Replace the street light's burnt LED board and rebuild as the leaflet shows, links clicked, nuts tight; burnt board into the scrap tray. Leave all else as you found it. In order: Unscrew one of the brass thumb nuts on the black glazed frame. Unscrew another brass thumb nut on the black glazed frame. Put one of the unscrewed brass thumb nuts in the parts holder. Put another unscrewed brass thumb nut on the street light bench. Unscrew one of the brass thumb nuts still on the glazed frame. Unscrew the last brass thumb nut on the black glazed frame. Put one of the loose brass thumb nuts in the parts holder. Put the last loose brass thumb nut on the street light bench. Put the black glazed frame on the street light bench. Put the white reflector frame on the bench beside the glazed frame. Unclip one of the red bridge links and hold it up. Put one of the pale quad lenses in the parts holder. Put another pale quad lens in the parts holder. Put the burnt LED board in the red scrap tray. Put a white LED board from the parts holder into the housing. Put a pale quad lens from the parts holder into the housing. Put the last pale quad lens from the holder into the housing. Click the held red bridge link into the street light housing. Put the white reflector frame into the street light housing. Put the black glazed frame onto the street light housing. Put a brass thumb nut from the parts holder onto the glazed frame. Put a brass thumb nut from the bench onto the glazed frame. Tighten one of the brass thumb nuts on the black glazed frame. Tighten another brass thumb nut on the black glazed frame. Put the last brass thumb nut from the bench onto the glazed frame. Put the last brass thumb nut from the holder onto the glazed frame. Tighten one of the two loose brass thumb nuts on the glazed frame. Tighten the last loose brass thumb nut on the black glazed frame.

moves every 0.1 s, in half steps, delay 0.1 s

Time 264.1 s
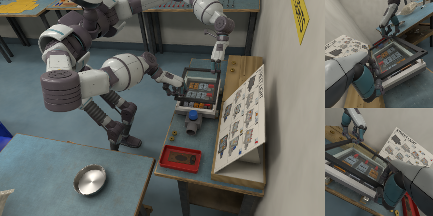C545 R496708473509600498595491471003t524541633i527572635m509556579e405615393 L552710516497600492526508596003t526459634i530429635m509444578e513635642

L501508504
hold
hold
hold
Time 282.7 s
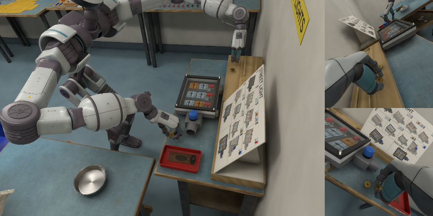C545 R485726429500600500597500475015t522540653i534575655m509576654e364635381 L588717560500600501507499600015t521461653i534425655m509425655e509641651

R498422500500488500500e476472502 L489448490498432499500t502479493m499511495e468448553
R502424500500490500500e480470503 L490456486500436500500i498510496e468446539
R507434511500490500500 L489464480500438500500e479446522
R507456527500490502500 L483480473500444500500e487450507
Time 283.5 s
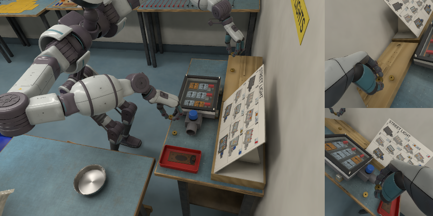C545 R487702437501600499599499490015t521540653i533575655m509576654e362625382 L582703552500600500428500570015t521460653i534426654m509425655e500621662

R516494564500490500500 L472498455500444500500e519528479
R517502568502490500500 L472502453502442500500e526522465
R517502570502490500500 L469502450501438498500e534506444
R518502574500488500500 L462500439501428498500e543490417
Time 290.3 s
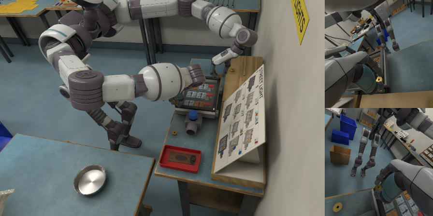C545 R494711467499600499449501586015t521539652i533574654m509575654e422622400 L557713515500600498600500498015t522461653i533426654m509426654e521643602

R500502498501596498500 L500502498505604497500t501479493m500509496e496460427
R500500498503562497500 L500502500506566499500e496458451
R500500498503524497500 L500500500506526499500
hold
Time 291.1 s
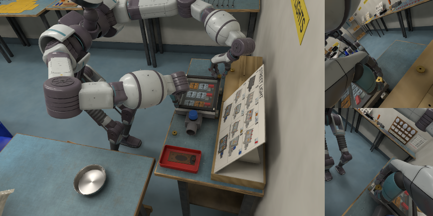C545 R494711467501600500502500600015t521539652i534574654m509575654e405621392 L557713515500600500581500441015t522462653i533426654m509426654e521637586

R498500500500490500500 L500500502500490500500t500501500m500499500
R500502500500454500500i499501500m500501500 L500502500500458500500i499498500e502506516
R500502500500416500500t500500499i500501500m500501500 L500502500500422500500t500500499m501499500
R502502501498394500500t500497500i500503500m500502500 L502502501500402500500t500502500i500497500m500497500e503510561
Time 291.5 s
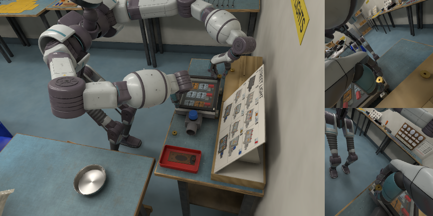C545 R494711467501600501479500598019t521537653i533576654m509577654e408622393 L557713515501600500591499460020t521465654i534424655m509425654e521637588

R502502501499390502500t500492500i500509500m500508500 L503502503498398500500t501505499i500492500m500492500
R500500502499390502500t500489501i500511500m500513499e591496560 L501496504498400500500t501509500i500489500m500488500e497502596
R499500502496392501500t501492501m500510500 L499496502498400500500t500507500i500490500m500489500
R500498502496392501500t501497500m500504500 L498496500496398501500t500503500i500495500e487494613
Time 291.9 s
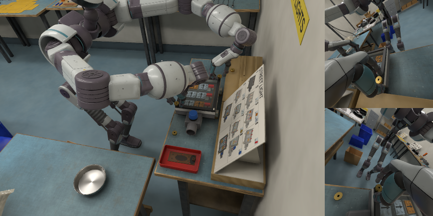C545 R494711467501600502422500562033t521531653i534584654m509585654e426624402 L557714515501600502598499522031t522469653i533417655m509418654e521639603

R500498502496390501500t501500500 L500500502496398501500m500498500
R502498501496390501500e547478548 L501498504496398499500e476478611
R500500502496392499500e535466541 L500498502496400499500
R500498500496396499500e525440541 L498496500496408499500
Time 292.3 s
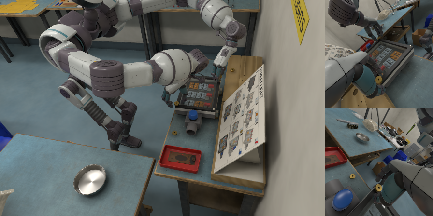C545 R495711467501600502401501488041t521528653i534588654m509589654e438622412 L557714515500600503558498581040t522472653i533412655m509412654e518636625

R498498500498402499500e512440530 L498496499496416499500
R498498500498406499500 L498498499495426497500
R500500500498408499500 L500496498495434497500
R500500498498422499500e487472499 L498500499498448499500
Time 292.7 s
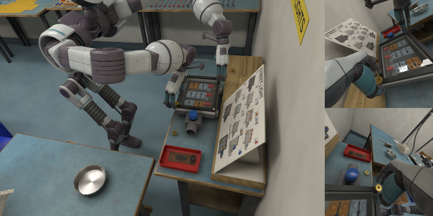C545 R495711467500600501440501420041t522528653i534588654m509589654e440612417 L557713515500600501494499600040t522472653i533412655m509412654e513626637

R500500500498456499500 L498498499498470499500
hold
L502500501
R500500500500500500500
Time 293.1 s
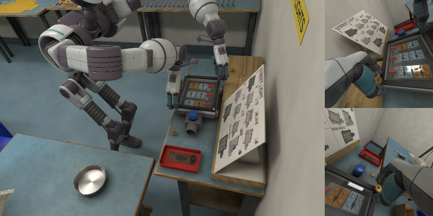C545 R495711467501600500464500407041t522528653i534588654m509589654e439609417 L556713515500600499476501597040t522472653i533412655m509412654e512618639

hold
hold
R500500500
hold
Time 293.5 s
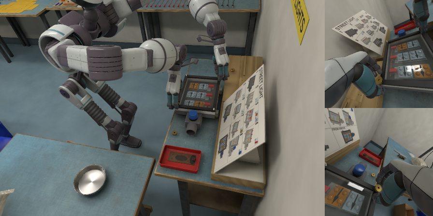C545 R494711467500600500464500407041t522528653i534588654m509589654e439608417 L557713515500600499476501597040t522472653i533412655m509412654e512618639

R497502488 L503502489
R492500475 L508502475
R495500472 L512500474e509494471
R502500477 L514498482e507496478
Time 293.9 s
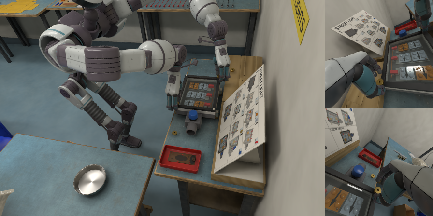C545 R494711464500600500464500407043t521526653i534588654m509589654e437608415 L558713512500600499476501597042t522474653i533412655m509412654e512619636

R508500482t500504500 L516498490t499496500e505500486
R510502483t501508499 L517502494t498492499e504508493
R508502482t502510499 L516500488500500500500t498490499
R503504479t502512499 L513502484t499489499
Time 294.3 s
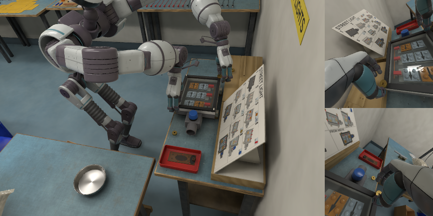C545 R495711462501600500464500407048t520520654i534588654m509589654e435608414 L560713511500600500476500597047t522479654i533412655m509412654e513619633

R499500478t501513499 L509498479t501489499
R493502479t499514498 L503498479t503489499
R487500483t497513498 L497498478t505490499
R482500486t495509498 L491498480t506492499
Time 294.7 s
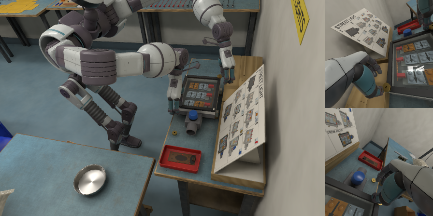C545 R495711457500600500464500407038t526530653i534588654m509589654e434609412 L563713507500600500476500597039t517471653i533412655m509412654e515620630

R480498493t494504499 L487498483t506496499
R479500497t495499500 L484500485t506500500
R482500502t498494501 L481500490t506503501
R483500506t500492501 L481502497t504505501
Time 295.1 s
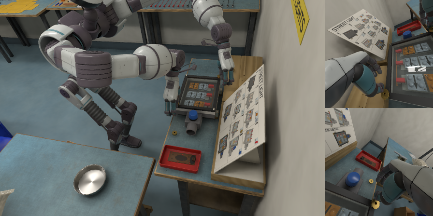C545 R491711456501600500464500407032t521536652i534588654m509589654e430609410 L561713504500600500476500597032t521464652i533412655m509412654e515619627

R486500512t500491501 L482500502t502506501e497488503
R490500517t500489502 L481502507t501507501e495486505
R493500520t500488502 L484502510t500508501
R498500523t500487502 L487502516t499509501
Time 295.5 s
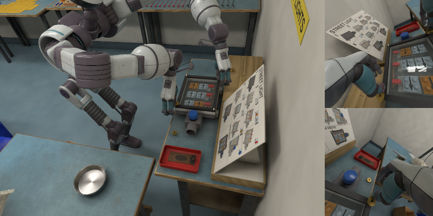C545 R488711458501600500464500407033t521535652i534588654m509589654e430609409 L556713503500600500476500597034t525467652i533412655m509412654e515617628

R506502523t500486502 L493502520t498509501
R512502522t501484502 L499502521t497509502
R517502518t503485502 L505502521t495508501
R520500514t506488501 L509502518
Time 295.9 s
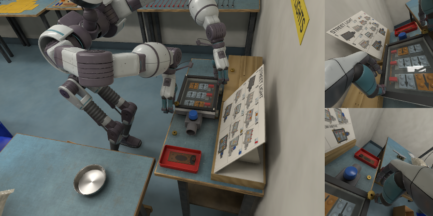C545 R488711462501600500465500406043t517525653i534588654m509589654e432609411 L555713507500600500476500597040t526473653i533412655m509412654e514616631

R518500508t507495501 L512502516t494504500
R517500502t506500500 L514500513t493501500
R516502498t501507500 L515500509t493499500
R516502496t499510499 L516500506t493496499
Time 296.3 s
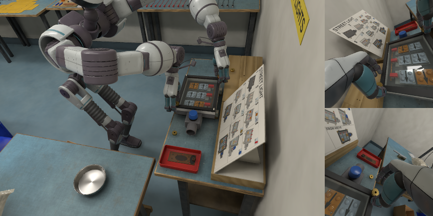C545 R492711463500600500464500407051t523517654i534588654m509589654e435609413 L556713510500600500476500597047t523480654i533412655m509412654e513617634

R513500495t499511499e503496503 L517500502t495494499
R512500491t500511499e500494502 L518500500t496492499
R511500485t501512499 L517500494t498491499
R508502482t501513498 L516500490t500490499
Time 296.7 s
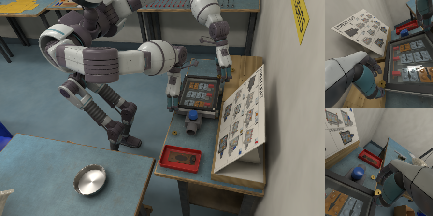C545 R495711463500600500464500407047t521521654i534588654m509589654e436609414 L560713511500600500476500597046t518478654i533412655m509412654e513619634

R503502479t501514498 L513498486t502490499
R499502478t501514498 L510498483t503490499
R493500479t499514498 L503498481t504491499
R487500481t496512498 L499498478t505492499e505492478
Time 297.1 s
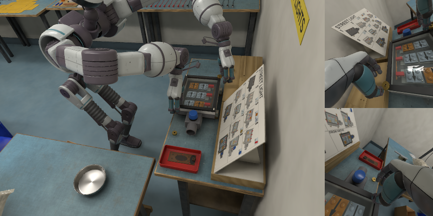C545 R496711460500600500464500407042t525526653i534588654m509589654e435609413 L562713509500600500476500597041t516474653i533412655m509412654e514620632

R484500485 L495498479t507494499
R481500490t494502499 L491498482t508496500
R480498495t495498500 L486500485t508500500
R482498500t499493501 L483500488t507503501
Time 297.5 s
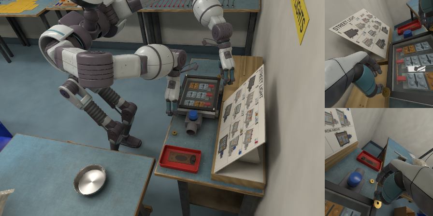C545 R492711456500600500464500407031t521537651i534588654m509589654e431609410 L562713504500600500476500597033t520465652i533412655m509412654e515619628

R483500504t501492502 L482502494t505505501
R484500510t501491502 L481502499t503506501
R485500516t500490502 L481500505t501507501
R490500519t499489501e508496508 L484498510t499507501
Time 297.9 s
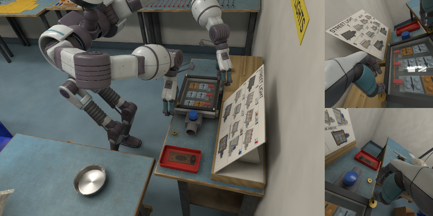C545 R489711457501600500464500407033t523535652i534588654m509589654e430609409 L558713503500600500476500597035t525467652i533412655m509412654e515618627

R497502521t498488501e511494510 L487500516t499507501
R502502524t498486501e516496515 L490502517t498508501
R508502525t499484502 L497502519t497508501
R514500521t501483502 L503502520t496508501
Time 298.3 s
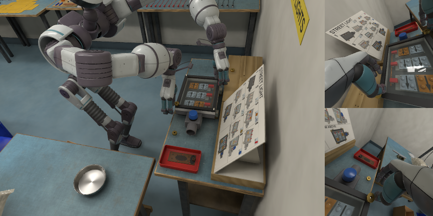C545 R487711460501600500464500407035t518533652i534588654m509589654e431608410 L555713505500600500476500597038t526470653i533412655m509412654e514616630

R518502514t504486502 L507504519t494507501
R519502510t506492501 L510502516
R517502504t506498501 L514502513t493503500
R516500500t503504500 L515500511t493500500e499502504
